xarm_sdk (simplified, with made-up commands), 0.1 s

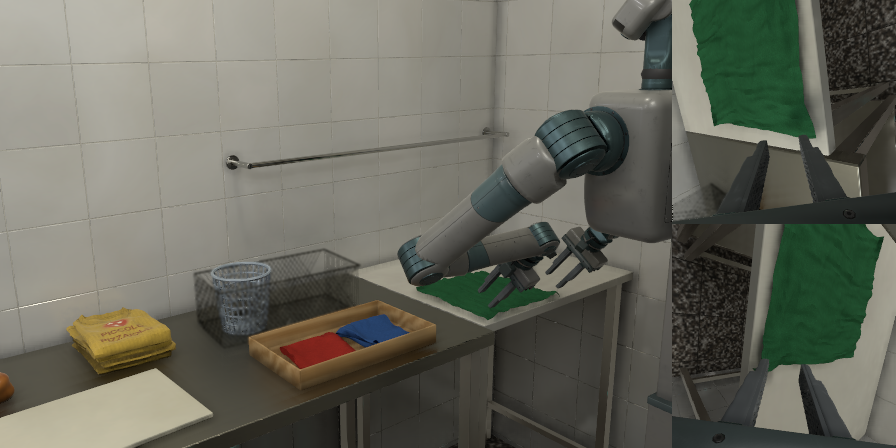R 492 -261 67, 64 4 -77, 77 5 64, 40. L 483 26 72, 64 4 -77, -76 -5 -64, 40. Base. Camera -767 1295 710, 83 -51 -24, -53 -85 -2
right.set_servo_cartesian([492.1, -261.5, 66.9, 140.2, 0.0, 93.8])
right.set_gripper_position(266)
left.set_servo_cartesian([483.0, 26.1, 72.1, -140.0, 0.0, -86.5])
left.set_gripper_position(264)
base.move(0.0, 0.0, 0.0)

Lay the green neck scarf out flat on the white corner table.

right.set_servo_cartesian([492.1, -261.6, 66.8, 140.1, 0.0, 93.8])
left.set_servo_cartesian([491.6, 26.8, 74.3, -140.0, 0.0, -86.5])
base.move(0.1, 0.0, 0.0)
